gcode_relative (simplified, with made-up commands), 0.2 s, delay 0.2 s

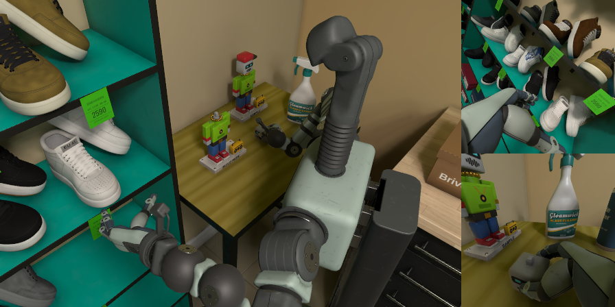R 379 -521 34, 71 -30 -64, -39 -92 0, 42, tips 13 12 104, 19 66 105, 5 66 105, -8 34 51. L 375 303 436, 55 -82 -12, -77 -56 30, 81, tips 13 10 103, 18 -89 104, 3 -89 105, -11 -90 102. Base. Camera 8 647 986, 31 -68 -66, -91 -42 1

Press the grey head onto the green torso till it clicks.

T1 G91 G1 X-5.1 Y9.8 Z13.4 A0.0 B0.1 C2.5 S26.8
T1 M100 (ring) 0.0 1.0 -1.5
